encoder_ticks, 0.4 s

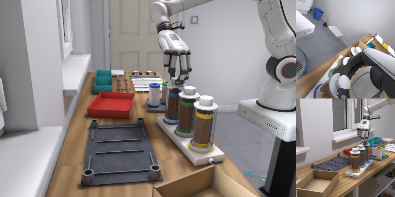R joints 26 19 91 -5 110 -163, 525 -115 229, 1 0 -100, -9 100 0, 34, tips 22 39 176, 34 94 177, 9 94 177, -14 61 79, -31 59 72. Torso joints 468. Base. Camera 1004 760 484, -35 -87 -33, -93 37 3
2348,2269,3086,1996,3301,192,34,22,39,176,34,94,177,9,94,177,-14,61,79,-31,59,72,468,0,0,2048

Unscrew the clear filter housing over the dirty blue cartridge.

2342,2286,3062,1967,3338,161,19,23,59,170,32,84,174,9,86,174,-15,62,79,-31,60,72,468,0,0,2048
